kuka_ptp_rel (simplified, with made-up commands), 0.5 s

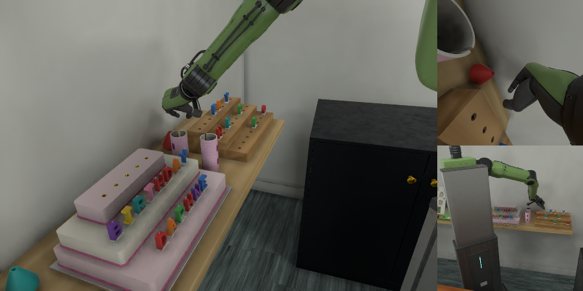R joints -44 71 69 -33 68, 197 -770 92, -34 -56 -76, 84 -54 2, 10, tips 15 29 124, 15 65 125, 6 44 74, -10 40 66. Torso joints 812. Base. Camera 355 138 478, -25 -84 -48, -95 31 -4

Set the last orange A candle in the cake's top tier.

PTP_REL {A1 -9.17, A2 3.34, A3 -28.27, A4 50.48, A5 14.26}
GRIP(10.7)
